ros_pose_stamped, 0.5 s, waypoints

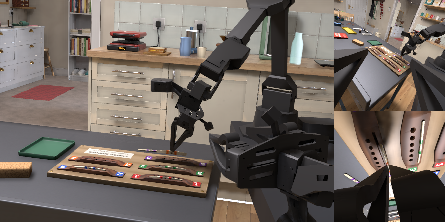R 369 -173 57, 38 -3 -92, 10 99 1, 2. L 285 214 205, 53 -85 -5, -85 -53 4, 66. Camera 372 795 382, 2 -97 -24, -100 -3 6
right_pose: {position: {x: 0.3690, y: -0.1730, z: 0.0570}, orientation: {x: 0.051, y: 0.979, z: -0.003, w: 0.196}}
right_gripper: {position: 0.0017}
left_pose: {position: {x: 0.2852, y: 0.2144, z: 0.2046}, orientation: {x: 0.639, y: -0.337, z: 0.597, w: 0.347}}
left_gripper: {position: 0.0660}

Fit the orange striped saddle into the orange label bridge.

right_pose: {position: {x: 0.4902, y: -0.1521, z: 0.0641}, orientation: {x: 0.052, y: 0.980, z: -0.010, w: 0.191}}
right_gripper: {position: 0.0000}
left_pose: {position: {x: 0.2852, y: 0.2145, z: 0.2046}, orientation: {x: 0.639, y: -0.337, z: 0.597, w: 0.348}}
